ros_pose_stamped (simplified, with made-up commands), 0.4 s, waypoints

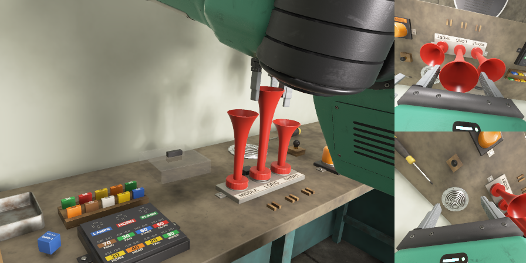R 606 -320 201, 1 0 -100, -92 39 -1, 93. L 471 -118 260, 3 0 -100, -3 100 0, 93. Base. Camera -103 508 412, 78 -55 -30, -56 -83 4
right_pose: {position: {x: 0.6061, y: -0.3202, z: 0.2012}, orientation: {x: -0.555, y: 0.832, z: -0.002, w: 0.003}}
right_gripper: {position: 0.0933}
left_pose: {position: {x: 0.4710, y: -0.1183, z: 0.2596}, orientation: {x: -0.014, y: 1.000, z: 0.002, w: 0.013}}
left_gripper: {position: 0.0929}
base: {forward: 0.0000, left: 0.0000, turn_left: 0.000}

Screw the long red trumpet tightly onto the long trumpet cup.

left_pose: {position: {x: 0.4713, y: -0.1185, z: 0.2596}, orientation: {x: -0.356, y: 0.935, z: -0.001, w: 0.010}}
left_gripper: {position: 0.0719}
base: {forward: -0.0001, left: 0.0000, turn_left: 0.001}
